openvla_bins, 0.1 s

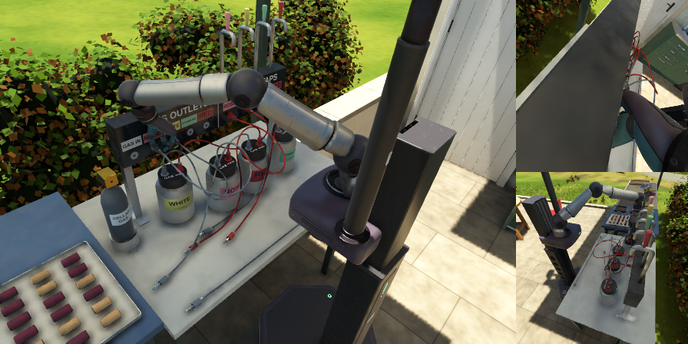R -333 -83 1172, -26 81 53, 76 -17 63, 14, tips 16 34 123, 23 63 124, 6 63 124, -10 41 65, -21 39 59. Base. Camera 993, 5 -78 -62

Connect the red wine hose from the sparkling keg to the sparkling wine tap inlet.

136 127 118 127 128 127 49 127 123 129 129 130 129 128 131 129 128 128 128 128 128 129 128 128 128
